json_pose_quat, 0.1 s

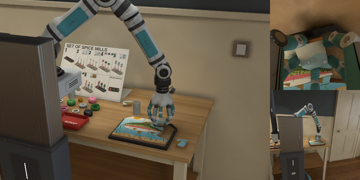R 259 -465 42, -1 1 -100, -93 -36 0, 52, tips 0 -35 146, 31 -9 146, 18 25 146, -21 29 146, -34 -11 146. Base. Camera -1039 -856 781, 85 34 -40, 37 -93 -1
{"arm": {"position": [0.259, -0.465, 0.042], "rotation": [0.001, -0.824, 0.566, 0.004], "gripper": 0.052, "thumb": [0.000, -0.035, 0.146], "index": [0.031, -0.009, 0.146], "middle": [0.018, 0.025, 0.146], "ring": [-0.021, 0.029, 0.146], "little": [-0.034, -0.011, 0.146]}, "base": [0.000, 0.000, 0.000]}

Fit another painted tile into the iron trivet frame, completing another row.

{"arm": {"position": [0.260, -0.466, 0.037], "rotation": [0.001, -0.821, 0.571, 0.004], "gripper": 0.037, "thumb": [0.000, -0.025, 0.142], "index": [0.020, -0.011, 0.142], "middle": [0.009, 0.019, 0.143], "ring": [-0.015, 0.017, 0.142], "little": [-0.021, -0.005, 0.141]}}
